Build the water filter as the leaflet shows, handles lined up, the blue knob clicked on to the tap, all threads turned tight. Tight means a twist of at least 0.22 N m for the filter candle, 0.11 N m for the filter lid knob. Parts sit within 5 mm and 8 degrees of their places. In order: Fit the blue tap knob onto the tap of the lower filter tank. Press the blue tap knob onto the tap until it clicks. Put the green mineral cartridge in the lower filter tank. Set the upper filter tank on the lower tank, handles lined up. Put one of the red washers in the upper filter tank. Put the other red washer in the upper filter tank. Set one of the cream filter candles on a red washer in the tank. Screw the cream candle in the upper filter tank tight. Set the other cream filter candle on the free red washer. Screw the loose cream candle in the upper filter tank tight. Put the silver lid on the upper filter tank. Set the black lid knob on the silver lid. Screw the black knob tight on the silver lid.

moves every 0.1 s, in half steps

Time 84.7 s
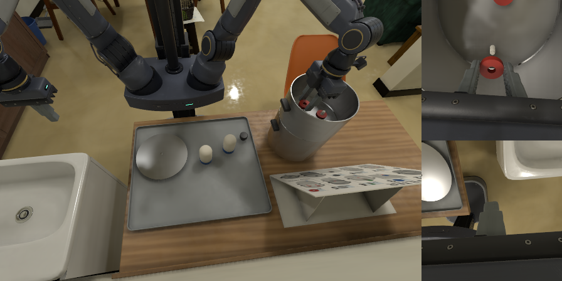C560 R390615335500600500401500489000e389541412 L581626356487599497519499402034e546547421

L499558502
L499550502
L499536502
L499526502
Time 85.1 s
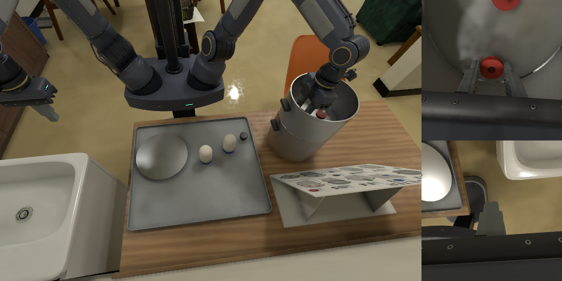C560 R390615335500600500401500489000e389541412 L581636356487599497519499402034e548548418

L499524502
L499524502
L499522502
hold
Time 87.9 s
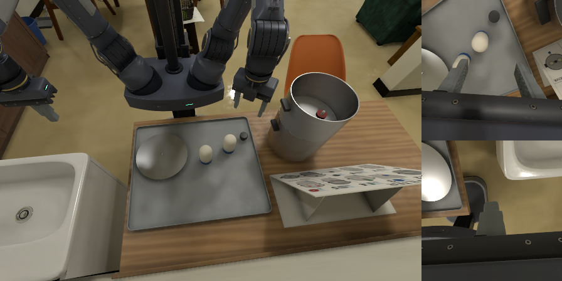C560 R390615335500600500401500489000e389541411 L531624348500600498591499459069e540543425

L438610493503466499500
L455618495502474501503
L475612497500486500500
L489596500499492502500
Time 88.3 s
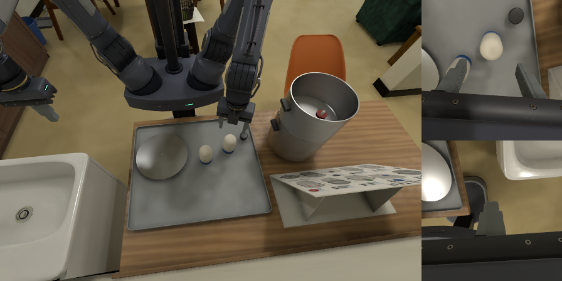C560 R390615335500600500401500489000e389541412 L522648346501600500596499473072e538546411

L496574500
L499546502
L501520503
hold
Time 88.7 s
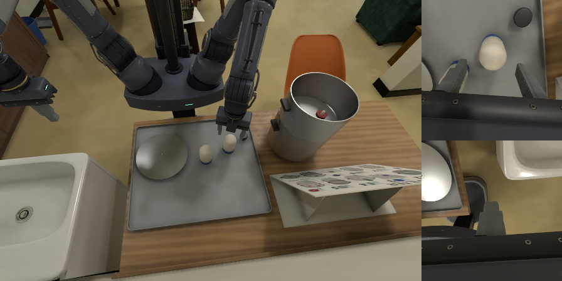C560 R390615335500600500401500489000e389541412 L522657347500600500597500474072e538548404

hold
hold
hold
L501514503
L501532503501500498500
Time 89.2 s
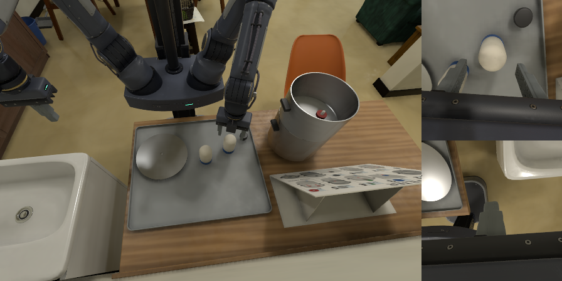C560 R390615335500600500401500489000e389541412 L522659347500600500597500474072e538548404

L501546503
L499548502
L501548503
L501542503
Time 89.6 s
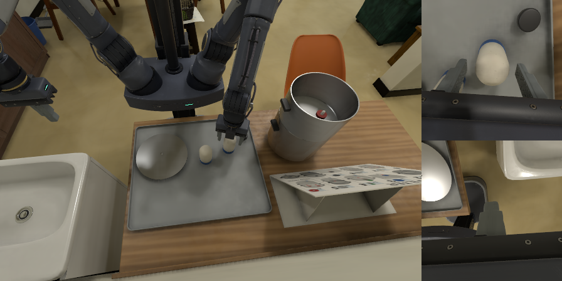C560 R390615335500600500401500489000e389541412 L522669347501600500597500474072e538551397

L501534503
L499526502
L499514502
hold
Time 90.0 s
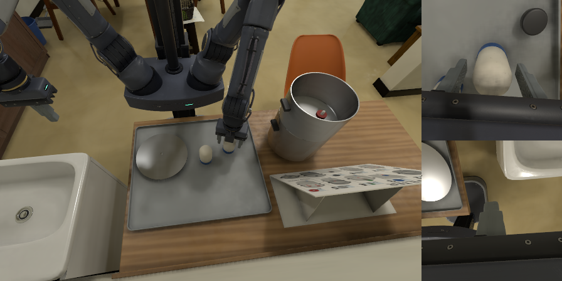C560 R390615335500600500401500489000e389541412 L522674347501600500597500474072e538553392

hold
L499498502500500500470
hold
hold
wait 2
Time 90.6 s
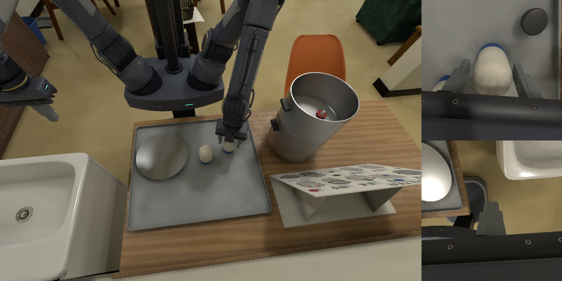C560 R390615335500600500401500489000e389541412 L522674347501600500597500474055e538553392

hold
hold
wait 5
L502500501
hold
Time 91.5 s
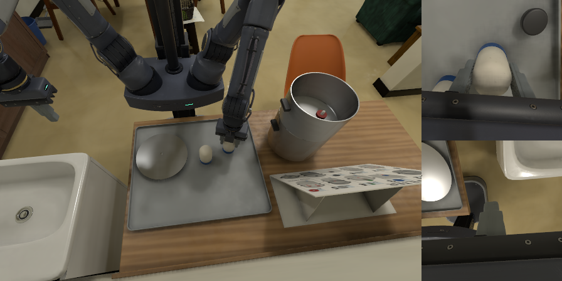C560 R390615335500600500401500489000e389541412 L522674347500600500597500474049e538553392

hold
L501474503498484499500
L501444503498464499500
L501410503500444500500
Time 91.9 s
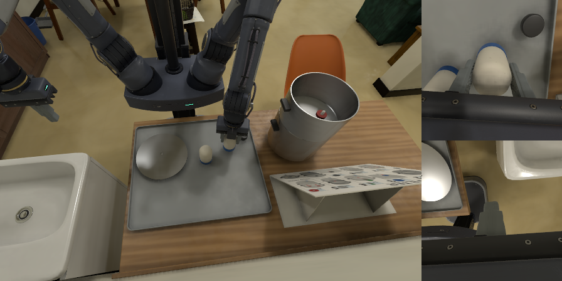C560 R390615335500600500401500489000e389541412 L522666347501600500600499491049e537551396

L503388503500428500500
L507374503500418500500
L511370504500410500500
L517374506502410501500
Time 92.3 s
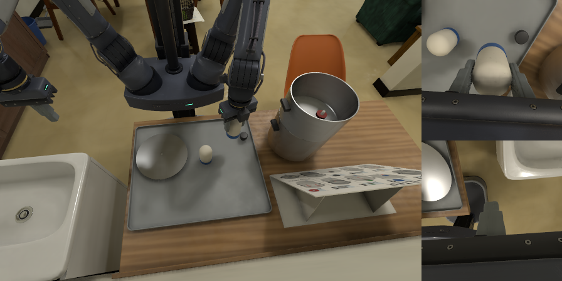C560 R390615335500600500401500489000e389541412 L524641347500600500587500549049e536544413

L525378507500410500500
L533382508500408500500
L539390511500408500500
L547398512500408500500
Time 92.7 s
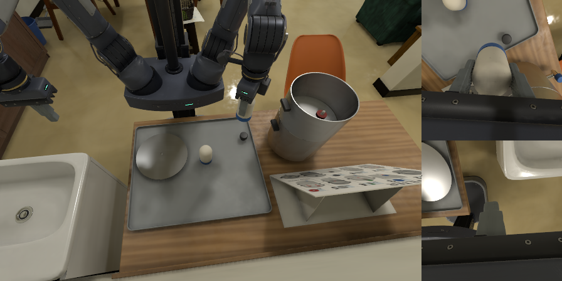C560 R390615335500600500401500489000e389541412 L530619349500600500546500589049e537543425

L559408514500410500500
L573418517500410500500
L588428521500408500500
L602442524500408500500
